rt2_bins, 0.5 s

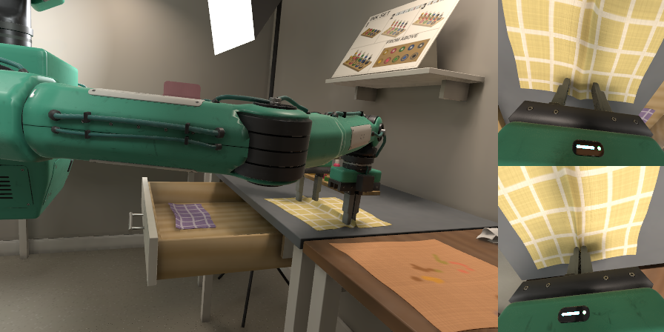R 763 -179 813, 0 0 -100, 100 1 0, 2. L 761 12 813, 0 0 -100, -100 0 0, 44. Base. Camera 280 -768 1040, 35 92 -17, 94 -34 8

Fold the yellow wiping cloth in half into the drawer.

0 128 128 130 128 128 128 255 128 128 130 128 128 128 156 128 128 128
